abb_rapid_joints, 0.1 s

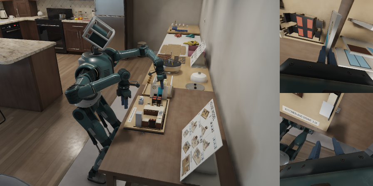R joints 109 81 -91 119 -78 104 3, 351 -357 188, 0 1 -100, 61 -79 -1, 39. L joints 101 23 -100 85 -89 80 62, 544 81 129, 19 0 -98, 0 100 -1, 7. Torso joints 372. Base. Camera 673 -1444 855, -18 87 -46, 98 21 1
T_ROB_R: MoveAbsJ [108.7,80.6,-90.6,119.4,-77.9,103.8,2.8], vmax, fine, tool0;
T_ROB_R: g_MoveTo 38.6;
T_ROB_L: MoveAbsJ [101.3,23.1,-99.6,84.7,-88.9,80.2,61.8], vmax, fine, tool0;
T_ROB_L: g_MoveTo 7.4;
Set_torso [371.9];
Set_base [0.0,0.0,0.0];

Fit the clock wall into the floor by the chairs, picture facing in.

T_ROB_L: MoveAbsJ [101.2,23.2,-100.0,85.5,-90.2,79.5,62.7], vmax, fine, tool0;
T_ROB_L: g_MoveTo 5.0;
